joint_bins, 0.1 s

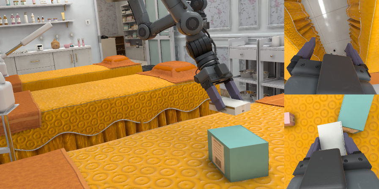R joints 48 80 -107 82 -12 -29 145, 341 -694 140, 32 -47 -82, -83 -55 0, 69. L joints 10 -3 -39 104 9 -114 30, 392 -2 271, 0 0 -100, 0 -100 0, 94. Torso joints 530. Base. Camera 104 -1553 386, -3 97 -22, 100 1 -9

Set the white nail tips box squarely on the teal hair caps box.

127 127 132 119 119 131 140 171 128 128 128 128 128 128 128 255 128 128 128 128
